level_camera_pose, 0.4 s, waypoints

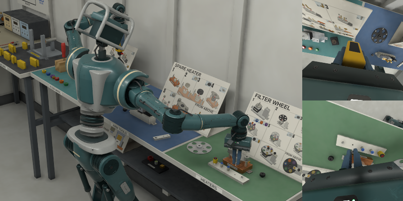R 388 1111 1788, 1 100 0, -94 1 34, 8. L -179 875 2736, 1 100 0, 65 -1 -76, 42. Base. Camera 1193, 0 42 91, 100 -1 0
R597778697501600500406501534008 L455719934501600500565499424042 B500500500

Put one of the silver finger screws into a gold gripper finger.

R595763699500600500404500529000 L455719934501600500565499424032
